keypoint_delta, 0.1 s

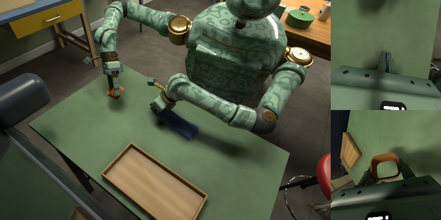R -170 588 584, 14 81 -57, -43 56 70, 65. L -4 637 552, -41 86 30, 59 0 81, 4. Base. Camera 1505, 5 76 64, 100 -7 0

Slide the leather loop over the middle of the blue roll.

R523495494486526526549495519 L500492501498499495503499503 B500500500
